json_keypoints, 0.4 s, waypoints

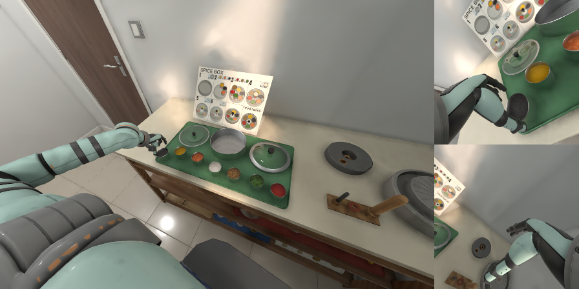R 523 -137 536, 0 0 -100, 100 0 0, 81, tips 13 -10 103, 18 89 104, 3 90 105. L 347 531 66, 0 0 -100, -95 -31 0, 50, tips 13 3 104, 13 -82 105, 5 -36 63. Base. Head 32 42. Camera 119 46 567, 56 39 -73, 52 -85 -6
{"right": {"points": [522.7, -137.0, 656.4, 472.2, -137.5, 536.4, 572.8, -137.5, 536.3], "thumb": [12.6, -10.3, 103.3], "index": [17.8, 89.0, 104.3], "middle": [3.4, 89.6, 105.3]}, "left": {"points": [347.3, 531.1, 185.8, 313.8, 519.8, 65.9, 380.2, 541.4, 65.7], "thumb": [13.0, 3.3, 104.4], "index": [12.7, -81.9, 105.0], "middle": [5.3, -36.1, 63.0]}, "base": [0.0, 0.0, 0.000], "head": [0.556, 0.731]}

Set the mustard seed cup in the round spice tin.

{"right": {"points": [522.0, -137.6, 656.6, 471.5, -137.7, 536.6, 572.1, -137.7, 536.5]}, "left": {"points": [347.4, 531.4, 183.9, 313.8, 520.1, 64.0, 380.3, 541.8, 63.8], "thumb": [12.9, 3.1, 105.1], "index": [13.3, -82.0, 105.0], "middle": [5.3, -36.1, 62.8]}, "base": [0.0, -0.1, 0.000], "head": [0.549, 0.728]}
